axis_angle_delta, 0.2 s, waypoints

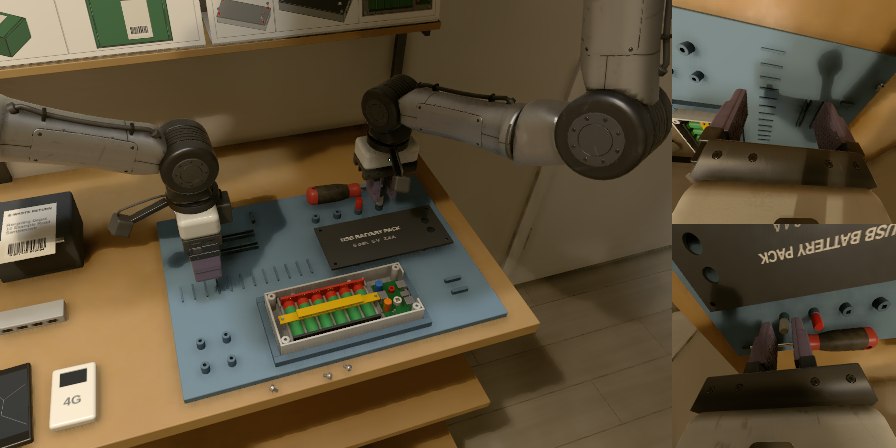R 170 -122 58, 0 0 -100, -1 100 0, 21. L 89 198 79, 0 0 -100, 100 0 0, 82. Base. Camera -503 213 688, 67 -25 -69, -31 -95 4

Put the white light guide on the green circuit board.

right position: 0.1 0.0 -0.9; rotation: 0.10 -0.17 -0.98 0.4; gripper: 2.1
left position: 0.0 0.0 0.0; rotation: 0.07 0.24 0.97 0.3
base: -0.1 -0.1 0.0
